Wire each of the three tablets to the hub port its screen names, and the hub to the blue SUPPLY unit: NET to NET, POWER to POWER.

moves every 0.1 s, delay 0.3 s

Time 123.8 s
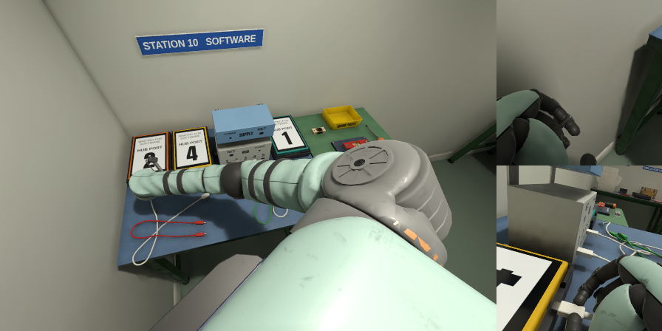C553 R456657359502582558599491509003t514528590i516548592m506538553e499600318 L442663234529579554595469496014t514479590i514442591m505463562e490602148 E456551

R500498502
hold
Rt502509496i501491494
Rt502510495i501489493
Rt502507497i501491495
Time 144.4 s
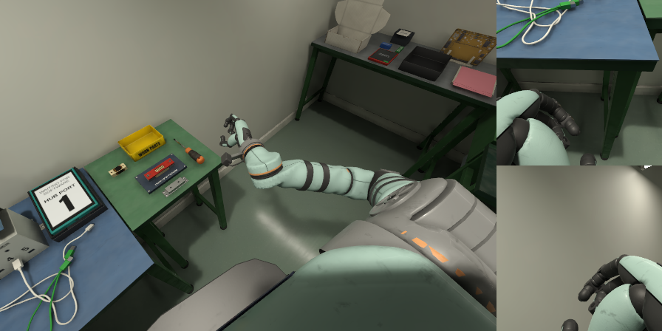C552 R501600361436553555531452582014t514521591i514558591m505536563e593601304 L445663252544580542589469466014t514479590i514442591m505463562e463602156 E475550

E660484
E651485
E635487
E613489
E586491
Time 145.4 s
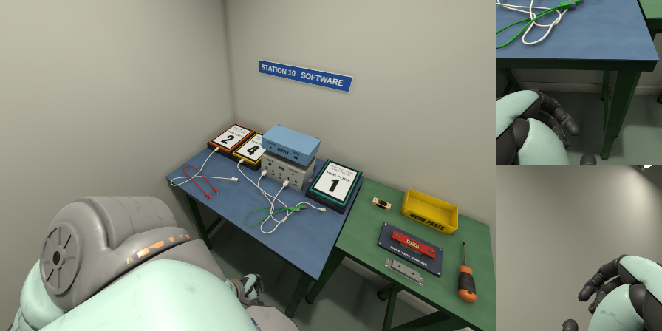C543 R626603256542553573586452485014t514521591i514558591m505536563e587603155 L508665291549580464483469407014t514479590i514442591m505463562e417605255 E554542

hold
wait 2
L502497504501500499500
L510489516504501493500
L524474536510504484500e495509537
L539453554515507475500e496512561
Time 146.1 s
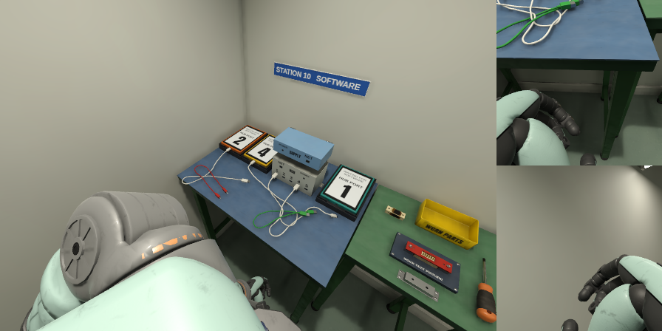C543 R627603253544553572586452483014t514521591i514558591m505536563e585603153 L510665291549579464481469407014t514479590i514442591m505463562e418605257 E555542

L550428563519511467500e501510577
L555403560521516461500e507503589
L552384545522521458500e514494592
L541376524521524459500e519483586
L527384504518524464500
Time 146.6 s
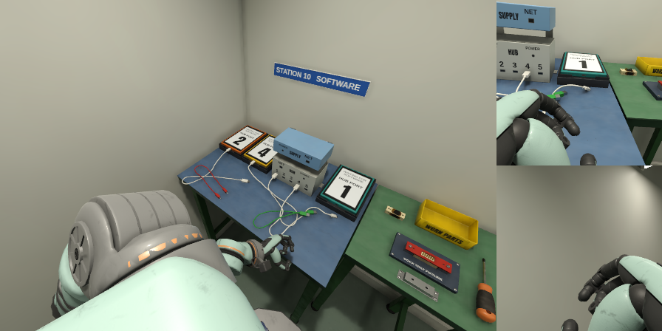C543 R627603253544553572586452483014t514521591i514558591m505536563e585603152 L533633319578556472459513410014t514479590i514442591m505463562e418610292 E555542

L513405492515522472500
L504435488511516481500
L500466491505508490500
L499487496501503496500
hold
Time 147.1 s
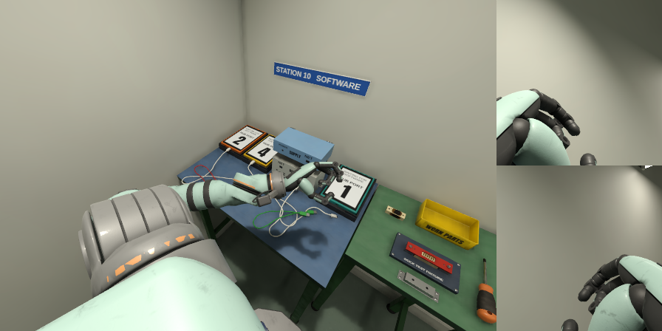C543 R627603253544553572586452483014t514521591i514558591m505536563e585603152 L546578322584519449450564442014t514479590i514442591m505463562e427597328 E555542

hold
hold
hold
hold
L499499498
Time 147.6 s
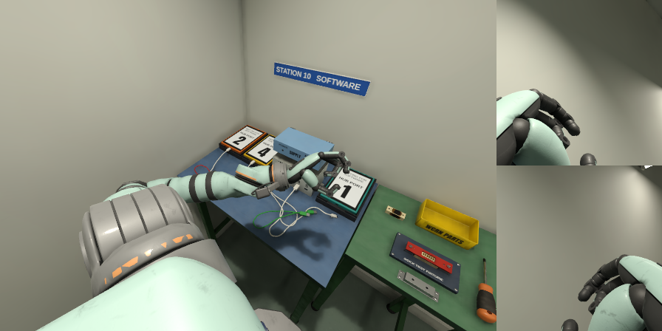C543 R627603253544553572586452483014t514521591i514558591m505536563e585603152 L546575321583517447451566443014t514479590i514442591m505463562e428597330 E555542

hold
L499498498
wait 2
L493503509500498502500
L486507518500496505500
L481511524500495507500
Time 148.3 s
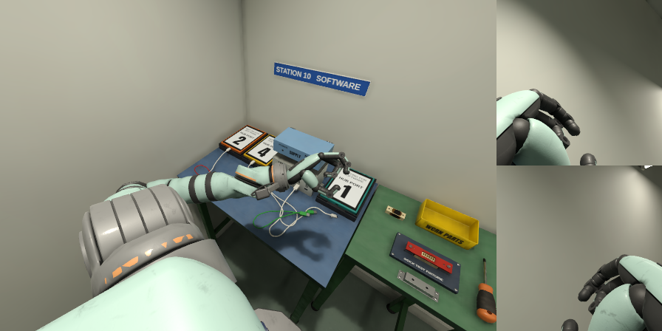C543 R627603253544553572586452483014t514521591i514558591m505536563e585603152 L546575321583517447451566443014t514479590i514442591m505463562e428597329 E555542

L477515528500494508500
L475519531499493508500
L475521532499493509500
L476523532499493510500e484480494
L476524532498493509500
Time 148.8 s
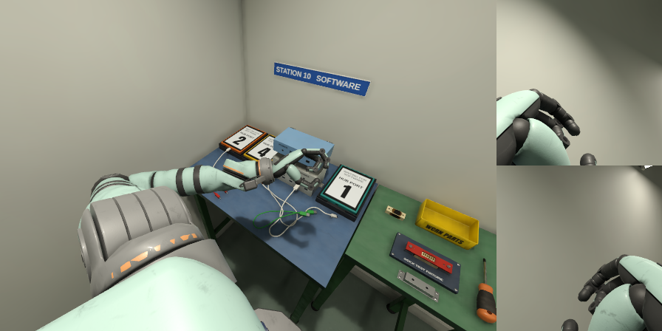C543 R627603253544553572586452483014t514521591i514558591m505536563e585603152 L538581331585525453449561440014t514479590i514442591m505463562e418587328 E555542

L476524532498493509500
L476525531498493509500
L477526531498492509500
L477526530498492510500
L477526530497493510500
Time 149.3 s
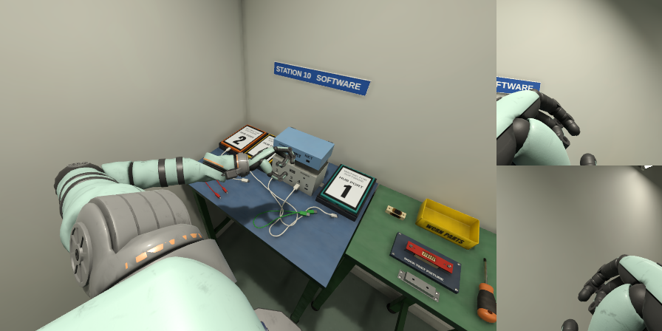C543 R627602253544553572586452483014t514521591i514558591m505536563e585603152 L523596352584540464447549430014t514479590i514442591m505463562e409574325 E555542

L478526530497493509500
L478527530497492509500
L478528530496492509500
L478528530496493509500
L479528529496493509500
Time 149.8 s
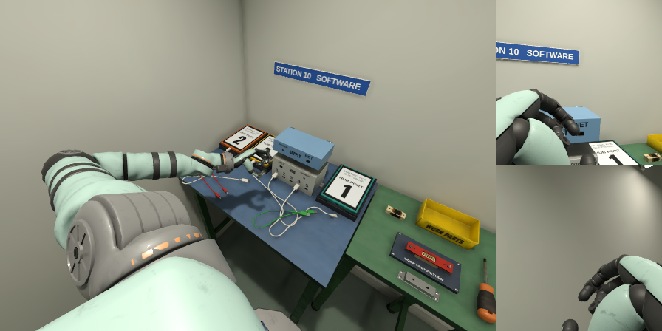C543 R627602253544553572586452483014t514521591i514558591m505536563e585603152 L512610368581552472450537422014t514479590i514442591m505463562e409569326 E555542

L480528529496493509500
L480529529496493509500
L480530529496492509500
L480530529495492509500
L481531528495493509500
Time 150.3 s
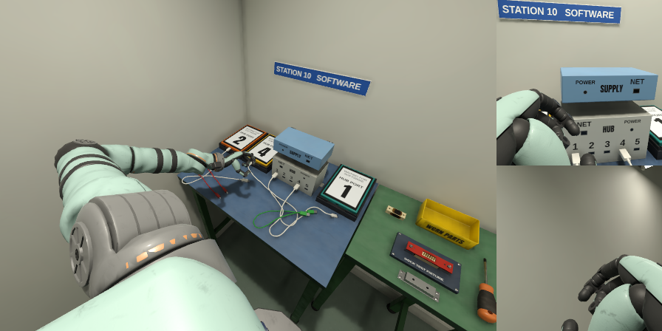C543 R627602253544553572586452483014t514521591i514558591m505536563e585603152 L498629387574563478457520412014t514479590i514442591m505463562e415567334 E555542

L482531527495493509500
L485529525496493508500
L488527521496494507500
L492523516497496504500
L495518511499498502500
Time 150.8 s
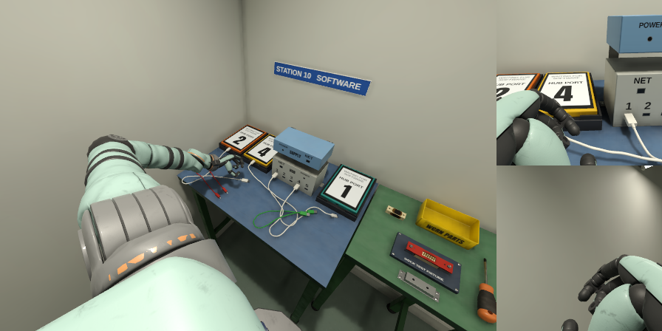C543 R627602253544553572586452483014t514521591i514558591m505536563e585603152 L487648403566572481467505406014t514479590i514442591m505463562e426572342 E555542

L497509505
L499501501
hold
hold
hold
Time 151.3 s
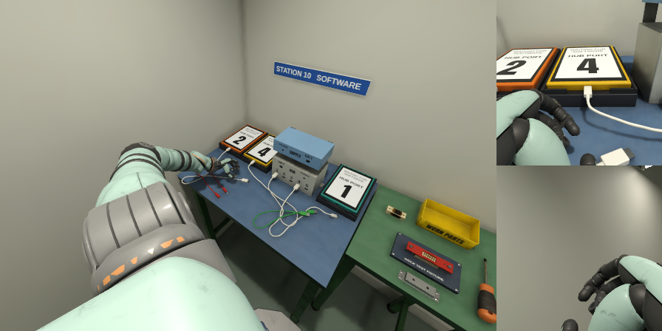C543 R627602253544553572586452483014t514521591i514558591m505536563e585603152 L483658410563575481471500404014t514479590i514442591m505463562e433579344 E555542

hold
L501497499
hold
L500497498
hold
hold
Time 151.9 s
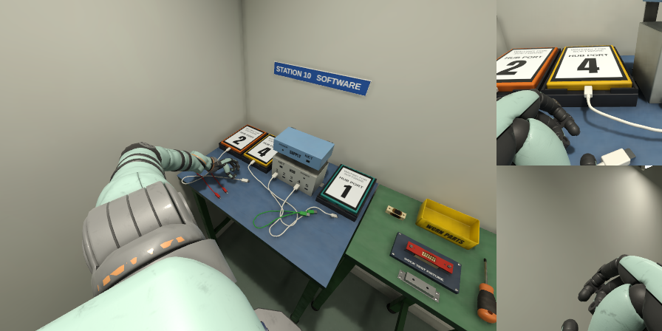C543 R627602253544553572586452483014t514521591i514558591m505536563e585603152 L484658410563575481471500404014t514479590i514442591m505463562e433579344 E555542

hold
L507502496
L514506494
L515509493
L512510494501501500500
L508510496
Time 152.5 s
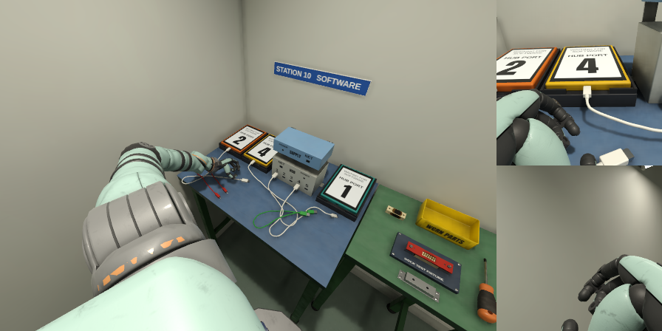C543 R627602253544553572586452483014t514521591i514558591m505536563e585603152 L486659409563575481471500404014t514479590i514442591m505463562e434580344 E555542

L504509498
L501506498
L500504498
hold
hold
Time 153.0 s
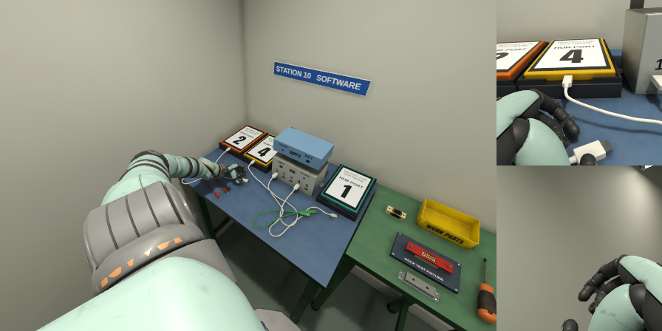C543 R627602253544553572586452483014t514521591i514558591m505536563e585603152 L491666408563575481470501404014t514479590i514442591m505463562e437585343 E555542

hold
Lt500496500i500505500
hold
hold
Lt500498500i500505500
Lt500498500
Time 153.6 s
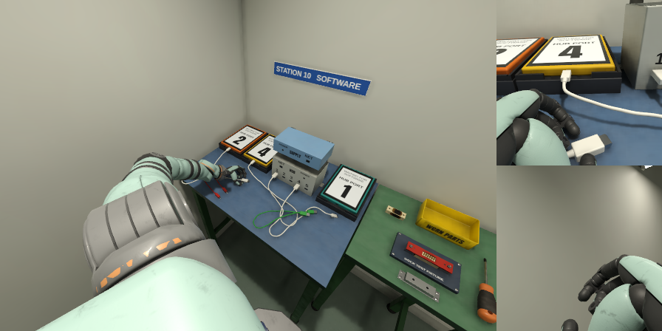C543 R627602253544553572586452483014t514521591i514558591m505536563e585603152 L491667408563575481470501404011t514477591i514444591m505463562e437586343 E555542

Lt500498500i500505500
Lt500499498i500503498
Lt501491495i502509494m500500498
Lt502484491i503514490m500500497
Lt502483491i503515490
